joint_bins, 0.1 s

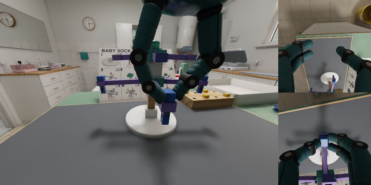R joints 111 56 -77 130 104 -80 14, 314 -71 171, 3 4 -100, 12 99 4, 10, tips 0 -15 144, 12 13 146, -12 12 146. L joints 120 90 -86 94 -67 103 26, 434 376 311, 0 0 -100, 100 -9 0, 46, tips 0 32 145, 12 -31 147, -12 -31 146. Torso joints 470. Base. Head -9 20. Camera 200 -14 211, 93 -14 -34, -15 -99 0

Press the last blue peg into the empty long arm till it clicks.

128 128 128 129 127 128 129 22 128 128 128 128 130 128 128 130 128 128 128 128 128 128 128 128 93 128 128 128 128 128 128 128 128 128 128 128 128 128 128 128
